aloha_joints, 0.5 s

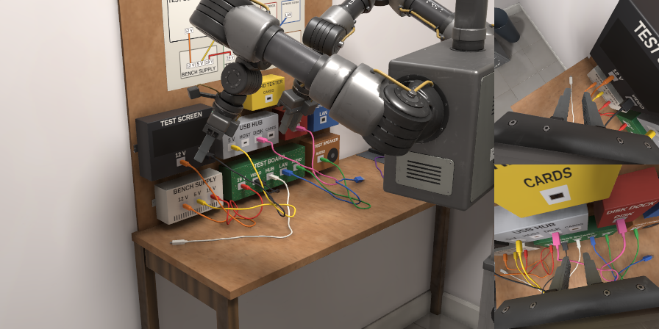R joints 121 8 -122 110 -63 -7 18, 567 -107 220, 46 -7 -88, -15 -99 0, 25. L joints 120 15 -123 106 -73 -5 29, 590 212 231, 41 26 -87, 53 -85 0, 23. Torso joints 730. Base. Camera -489 1357 780, 60 -73 -35, -78 -63 -2
[2.091, 0.264, -2.152, 1.857, -1.271, -0.080, 0.504, 0.21, 2.103, 0.135, -2.130, 1.923, -1.098, -0.121, 0.309, 0.22, 0.730, 0.000, 0.000, 0.000]

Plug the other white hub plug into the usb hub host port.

[1.811, 0.125, -2.309, 1.635, -1.247, -0.264, 0.736, 0.21, 2.155, 0.357, -2.114, 2.209, -1.083, -0.006, 0.290, 0.22, 0.731, 0.000, 0.000, 0.000]
